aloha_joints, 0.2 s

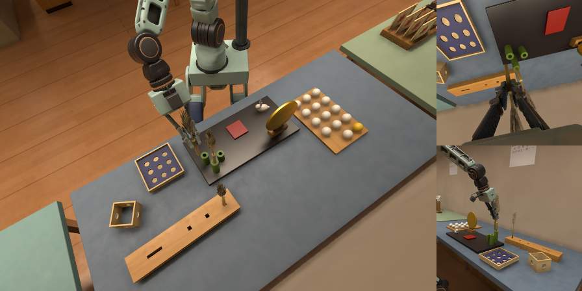R joints 22 4 4 120 38 43 -79, 502 -31 210, 44 30 -85, -58 82 -1, 11. Torso joints 276. Base. Camera 821 99 772, -47 -8 -88, -2 100 -8
[0.386, 0.061, 0.069, 2.086, 0.666, 0.751, -1.376, 0.08, 0.276, 0.000, 0.000, 0.000]

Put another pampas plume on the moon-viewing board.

[0.352, -0.041, 0.093, 2.208, 0.673, 0.701, -1.310, 0.06, 0.276, 0.000, 0.000, 0.000]
